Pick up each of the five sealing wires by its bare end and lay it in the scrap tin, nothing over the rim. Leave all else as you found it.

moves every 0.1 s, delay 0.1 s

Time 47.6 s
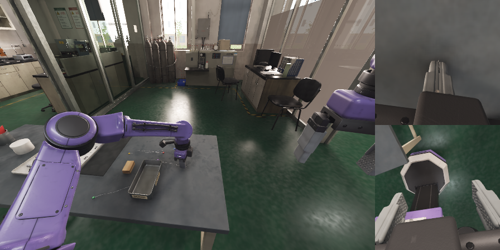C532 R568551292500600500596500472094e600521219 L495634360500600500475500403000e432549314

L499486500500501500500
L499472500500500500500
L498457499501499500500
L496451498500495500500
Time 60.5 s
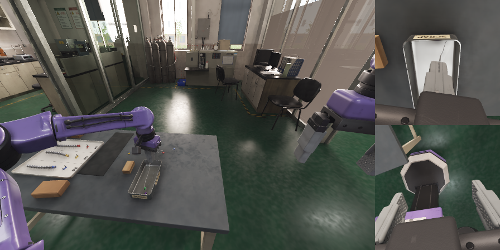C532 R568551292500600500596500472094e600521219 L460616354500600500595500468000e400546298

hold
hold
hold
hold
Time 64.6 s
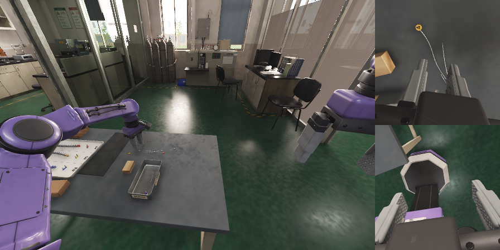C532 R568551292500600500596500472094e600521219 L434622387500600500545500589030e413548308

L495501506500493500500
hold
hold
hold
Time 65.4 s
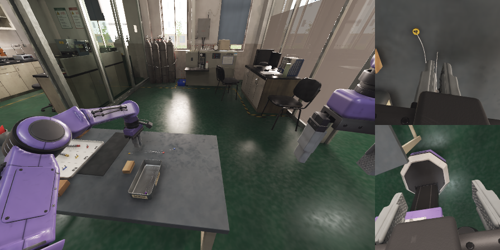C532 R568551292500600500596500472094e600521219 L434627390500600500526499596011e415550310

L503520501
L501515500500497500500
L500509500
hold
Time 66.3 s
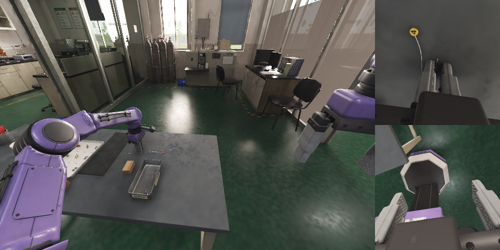C532 R568551292500600500596500472094e600521219 L435634390500600500518500598009e417553312

L500500500500500500497
hold
L500498500
L500488500
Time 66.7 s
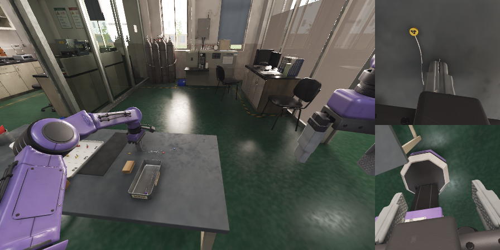C532 R568551292500600500596500472094e600521219 L435634390500600500518500598000e418552312

L500476499500501500500
L502461497500504500500e495486491
L505455492500508500500
L508461488500514500500
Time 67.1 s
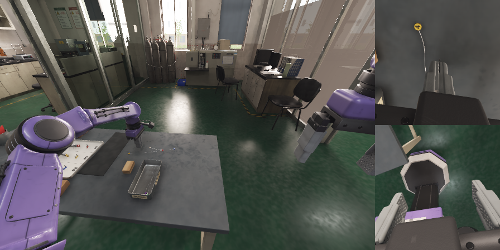C532 R568551292500600500596500472094e600521218 L435625389500600500521500598000e417550310

L511475483500519500500
L512488481500522500500
L513495480500523500500
L513498480499523500500
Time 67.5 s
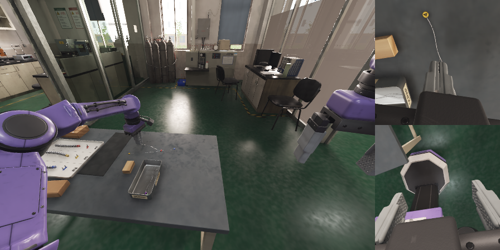C532 R568551292500600500596500472094e600521219 L438616384500600501542499591000e413544306

L513499479499523500500e487498491
L513499480499524500500e487500492
L514500480500524500500e487500492
L513500480500523500500e489499492
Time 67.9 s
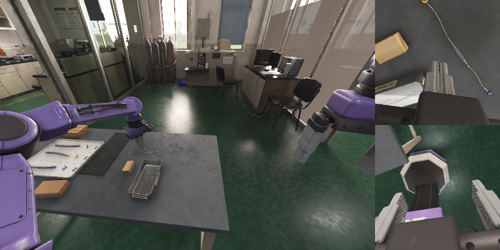C532 R568551292500600500596500472094e600521219 L443616376500600500567500575000e409543302

L513500479500523500500e489500492
L513500479500523500500e490501493
L514499480500523500500e490502494
L513500480500523500500
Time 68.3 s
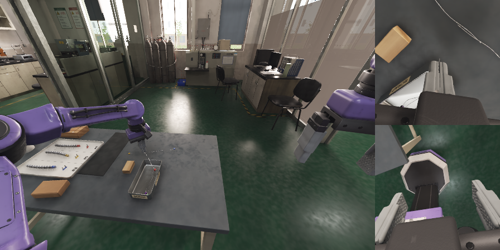C532 R568551292500600500596500472094e600521219 L447616369500600501585500553000e405542299

L513500480499524500500
L513500480499524500500
L514500480499523500500
L513500480500523500500
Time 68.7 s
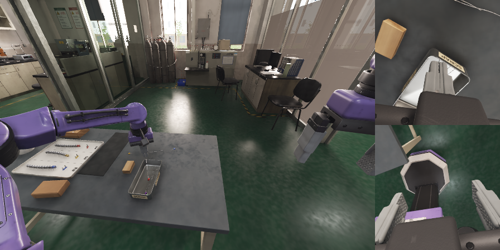C532 R568551292500600500596500472094e600521219 L452616362500600500597500526000e402543297

L512499481500522500500
L508500486500515500500
L504500493
hold
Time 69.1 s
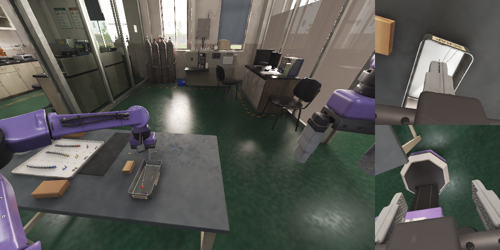C532 R568551292500600500596500472094e600521219 L456616356500600501600500503000e400543296

hold
hold
hold
hold
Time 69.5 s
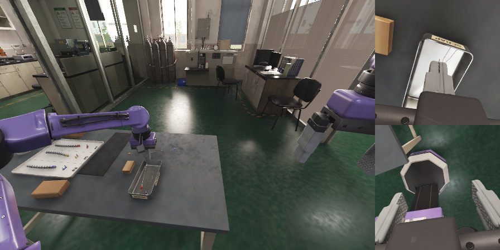C532 R568551292500600500596500472094e600521219 L456616356500600500600500503000e400543296

hold
hold
hold
hold
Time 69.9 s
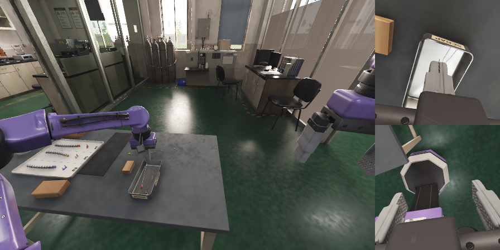C532 R568551292500600500596500472094e600521219 L456616356500600500600500503000e400543296

hold
L500500500500501500500
L500502500e498504501
L500511499e498507504
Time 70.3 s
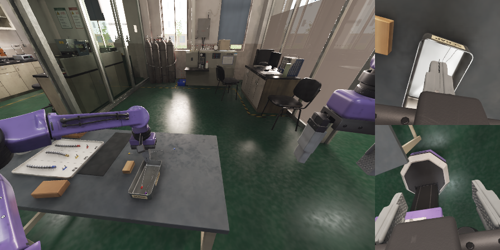C532 R568551292500600500596500472094e600521219 L456616356500600500600500502000e400543296

L500522499e498509506
L500531499e500510508
L500534500e501511508
L500531500e501511508
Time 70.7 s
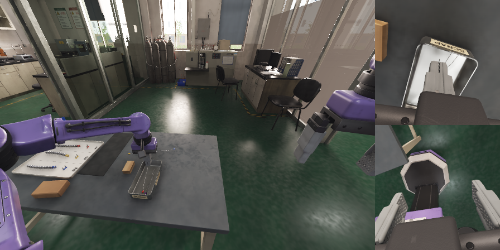C532 R568551292500600500596500472094e600521219 L456624356500600500600500502000e399546297

L500525500500500500514
L500515500
L500507499
hold
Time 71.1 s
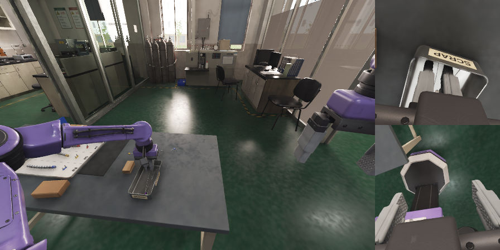C532 R568551292500600500596500472094e600521218 L456632356500600500600500502014e400549300

hold
hold
hold
L500485500
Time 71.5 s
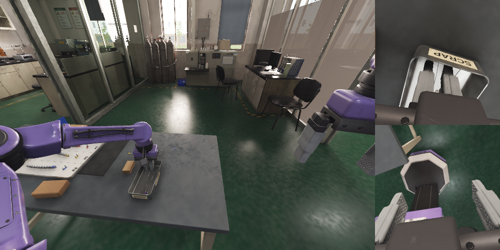C532 R568551292500600500596500472094e600521219 L456632356500600500600500502014e400549300

L501469501
L501453503500502500500e500487491
L502450506500506500500
L503461512500512500500
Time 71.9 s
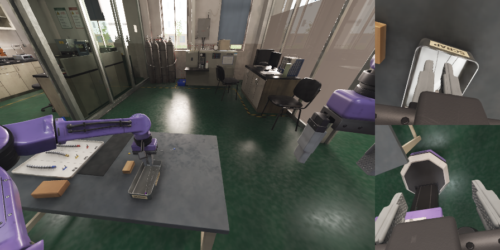C532 R568551292500600500596500472094e600521219 L456621356500600500600500501014e399546298

L504477518500518500528
L504491522499521500500
L504497523499523500500
L504500523500523500500
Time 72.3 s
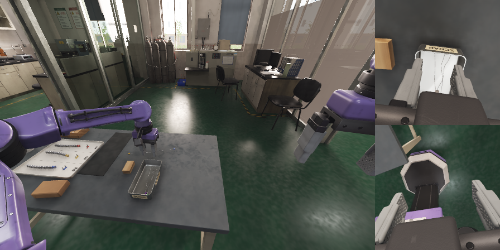C532 R568551292500600500596500472094e600521219 L457613362500600500598500480042e402544299

L505500522501523500500
L505500522501522500500e512511515
L505500523501522500500
L505500523500523500500
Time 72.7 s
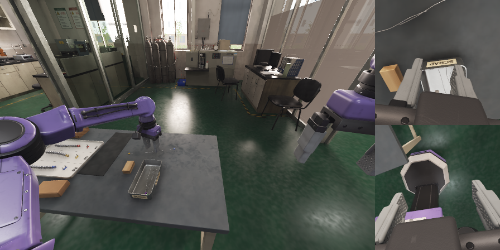C532 R568551292500600500596500472094e600521219 L459613370500600500588500453042e407547304

L505500523500523500500
L504500523500523500500
L505500523501522500500
L505501523501522500500
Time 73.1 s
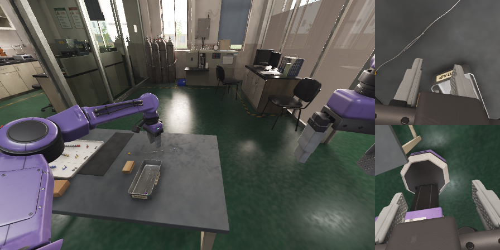C532 R568551292500600500596500472094e600521219 L461613378500600499572499430042e413550309

L505503522501522500500
L504511520501520500500
L503520517501517500500
L502525511501511500500
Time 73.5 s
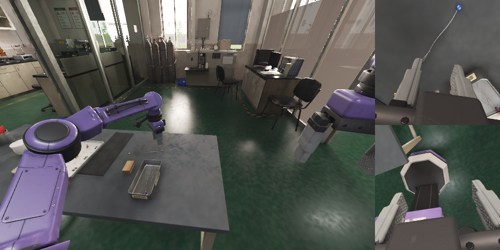C532 R568551292500600500596500472094e600521219 L463615386500600500551500414042e420554313

L501525505e500515506
L500517501e497510503
hold
hold
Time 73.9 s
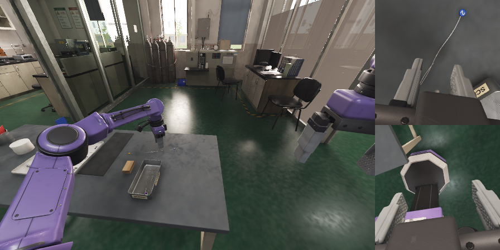C532 R568551292500600500596500472094e600521218 L463623388500600500545500411042e421559316

L500500500500500500500
hold
hold
L502507501500507500471
L503514502500513500500
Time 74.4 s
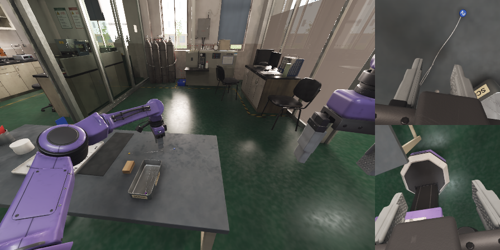C532 R568551292500600500596500472094e600521219 L463623388500600500545500411042e421559316

L504519502500516500500
L504520502500513500500
L503518501500509500500
L501516500500506500500
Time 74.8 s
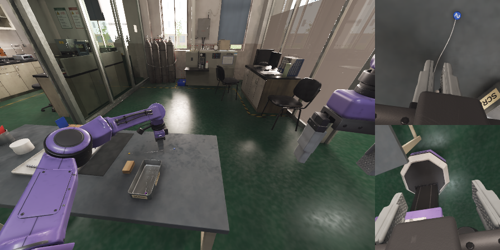C532 R568551292500600500596500472094e600521218 L465629389500600500529500404013e422562317

L500512500
L500509499
L501505495500497500500
L503502490500494500500
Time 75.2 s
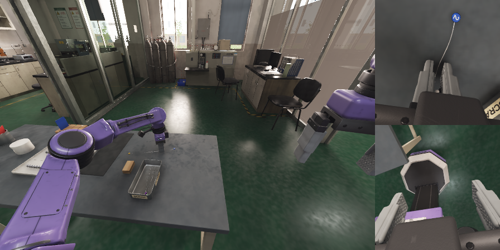C532 R568551292500600500596500472094e600521219 L465633389500600500525500403013e422564318

L504500486500492500500
L503500485500493500500
L496500488500495500500
L489500491
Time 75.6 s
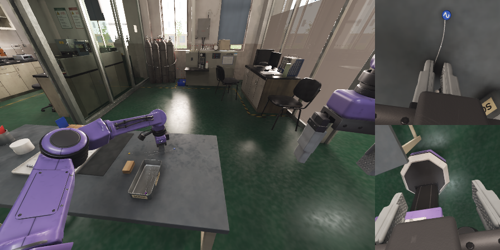C532 R568551292500600500596500472094e600521219 L466634384500600500534500406013e420563316

L481500491
L477500491e477502491
L475500490
L477500491500501500500
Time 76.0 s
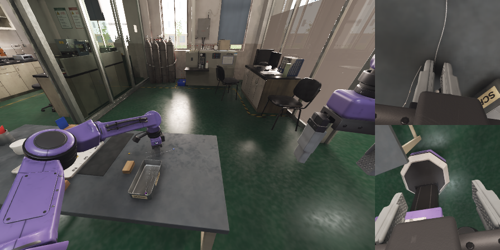C532 R568551292500600500596500472094e600522219 L459634381500600500535500406013e413562314

L480500492
L484500493
L489500495
hold
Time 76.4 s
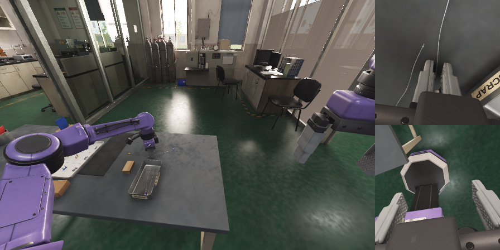C532 R568552292500600500596500472094e600522219 L452634378500600500534500406013e406562310

hold
hold
L500500500500500500497
L500500500500500500496
hold
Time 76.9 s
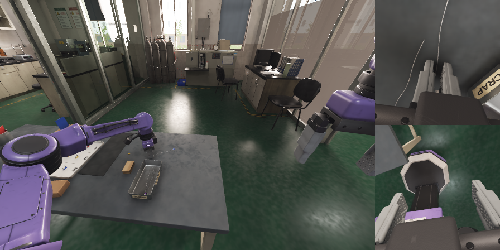C532 R568552292500600500596500472094e600522219 L452634378500600500534500406010e405562310

L500500500500500500497
hold
hold
L500498500
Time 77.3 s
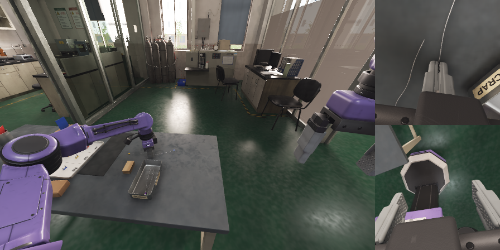C532 R568552292500600500596500472094e600522219 L452634378500600500534500406002e405562310

L500488499500499500500
L500476496500497500500
L501466486500492500500
L501462474500487500500
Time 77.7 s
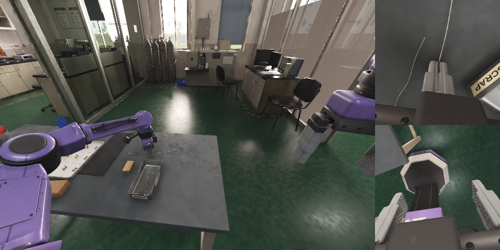C532 R568552292500600500596500472094e600522218 L452631378500600500535500406002e405561309

L502468464499482500500e480486479
L502478459499479500500e478491478
L502488457499477500500
L501493457499477500500
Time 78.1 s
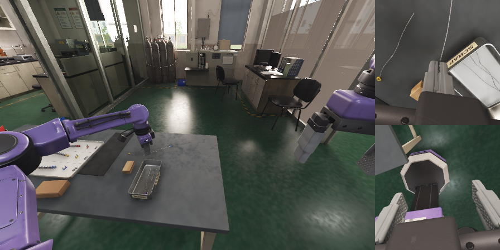C532 R568551292500600500596500472094e600521219 L452619367500600501552500415001e398556303

L502496457499476500500
L502497457499476500500
L502498456499476500500
L502497456499477500500e482504480
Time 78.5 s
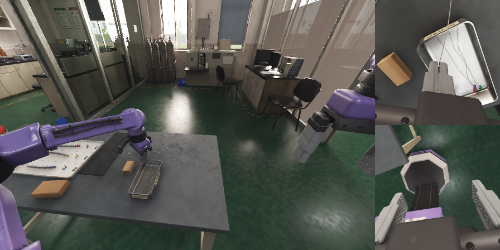C532 R568551292500600500596500472094e600521219 L452617352500600501574500433001e391554295

L502497457499477500500e483507481
L502497458499478500500e484508482
L502498462499480500500e486511485
L502498467499483500500e488514489
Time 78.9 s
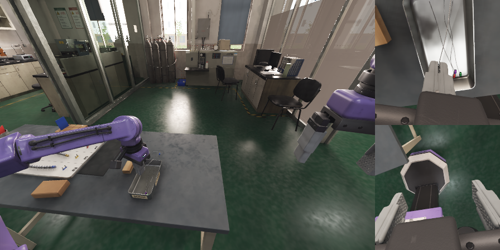C532 R568551292500600500596500472094e600521219 L452616337501600501590500456001e384556287

L501500479499488500500e492511494
L500500490e497506498
hold
hold
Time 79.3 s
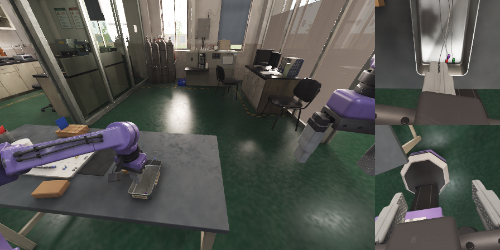C532 R568551292500600500596500472094e600521219 L453616329501600501596500471001e381560284

hold
hold
hold
hold
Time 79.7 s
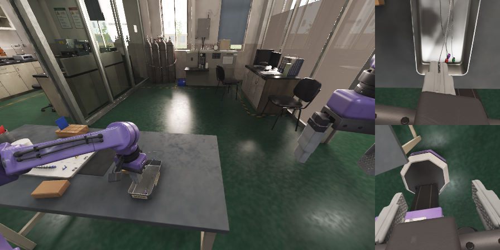C532 R568551292500600500596500472094e600521219 L453616329500600500596500472001e381560284

hold
hold
hold
hold
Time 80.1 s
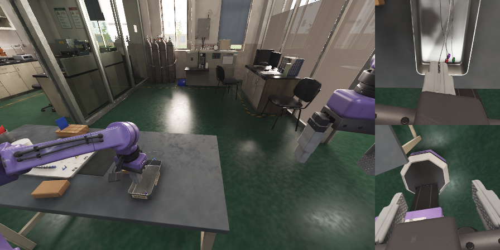C532 R568551292500600500596500472094e600521219 L453616328500600500596500472001e381560284

hold
hold
hold
hold
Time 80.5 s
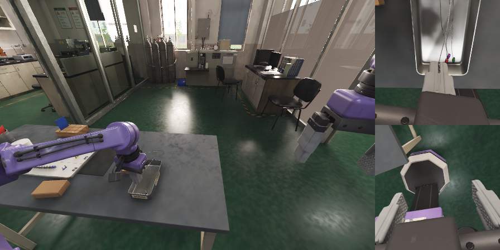C532 R568551292500600500596500472094e600521219 L453616329500600500596500472001e381560285

hold
hold
hold
hold
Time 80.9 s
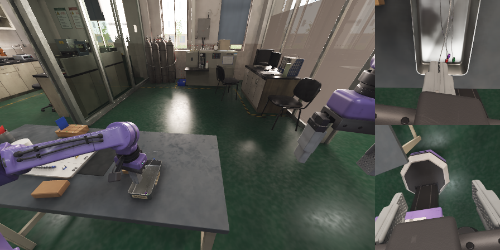C532 R568551292500600500596500472094e600521219 L453616329500600500596500472001e381560285

hold
L500510500
L500521500500501500500
L499530500
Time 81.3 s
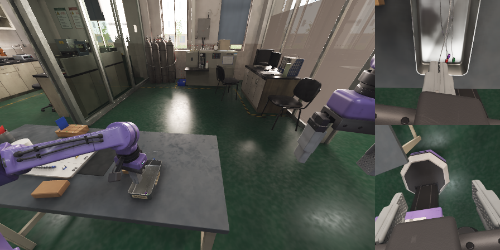C532 R568551292500600500596500472094e600521219 L453616329500600500596500472001e381560285

L499531500
L500528500
L500523499500500500513
L500515499
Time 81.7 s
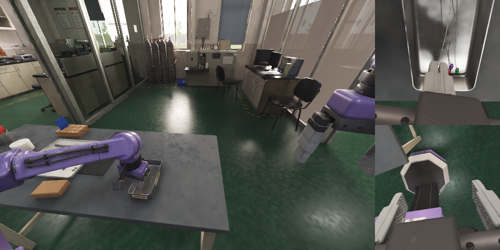C532 R568551292500600500596500472094e600521218 L453627329500600500596500471001e381563286

hold
hold
hold
hold
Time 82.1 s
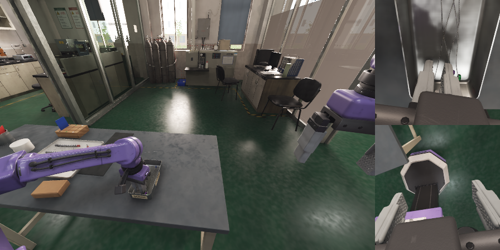C532 R568551292500600500596500472094e600521219 L453631328500600500596500471014e381564286

L500484501
L500470504500502500500
L501465515500508500500e507486504
L502473528500515500500e514483512
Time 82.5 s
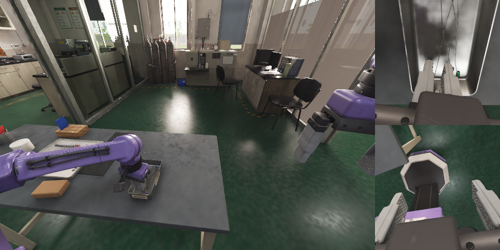C532 R568551292500600500596500472094e600521218 L453626329500600500595500470014e381563286

L503485540500520501500e518484519
L502494545500522500516
L502498546500523500500
L502500546501523500500
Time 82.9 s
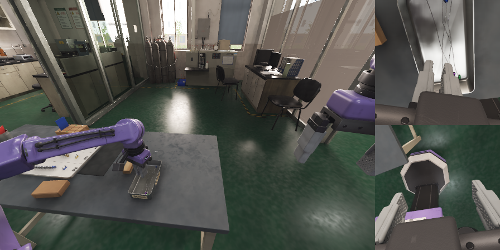C532 R568551292500600500596500472094e600521219 L453619341500600499587500451019e386557291

L502500546501524500500
L502500546501524500500
L502501546501523500500
L502501547501523500500e525505523
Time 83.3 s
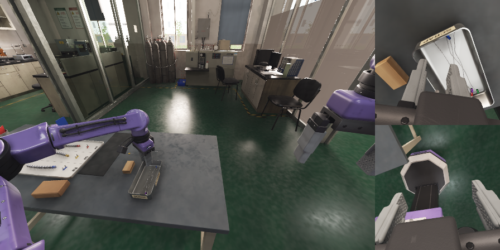C532 R568551292500600500596500472094e600522219 L454619357500600499570500428030e395555299

L502501546501523500500e526508524
L502500546501523499500
L502501545501523500500
L502503542501521500500
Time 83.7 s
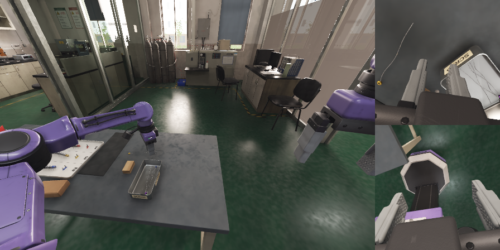C532 R568551292500600500596500472094e600521219 L456619373500600499547499412030e404557307

L502508533501517500500
L501512524501512500500
L499511513
hold
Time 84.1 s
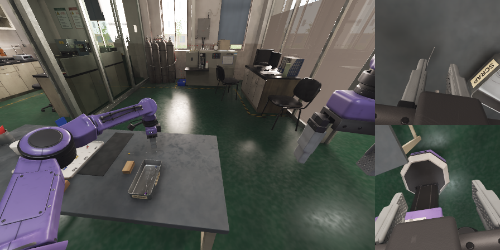C532 R568552292500600500596500472094e600522218 L457621385500600499526499404030e414560313

hold
L500500500501500500500
hold
L500502500500502500481
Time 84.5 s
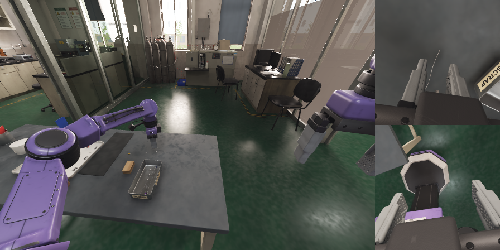C532 R568551292500600500596500472094e600522219 L456623387500600500524500403030e415561314

L497510500500508500500
L495519499500514500500
L494525499500515500500
L496525500500511500500e495514501
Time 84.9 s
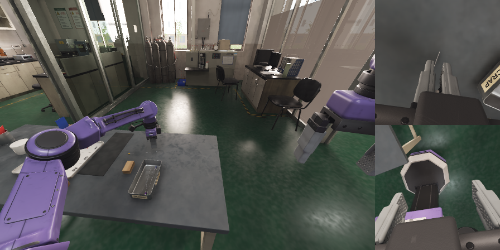C532 R568551292500600500596500472094e600522219 L456626387500600500516500401011e414562314

L497521500500506500500
L500516500
hold
hold
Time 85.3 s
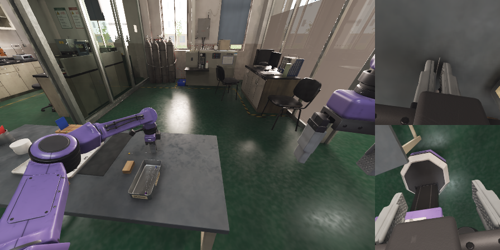C532 R568551292500600500596500472094e600521218 L455633387500600500506500400011e413566315

L500501499
hold
hold
hold
L500500500500500500497
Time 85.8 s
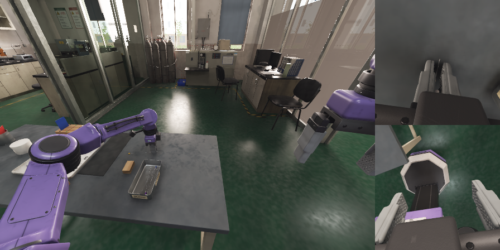C532 R568551292500600500596500472094e600521219 L455634387500600500506500400011e413567315

hold
L500500500500500500497
hold
L500498500
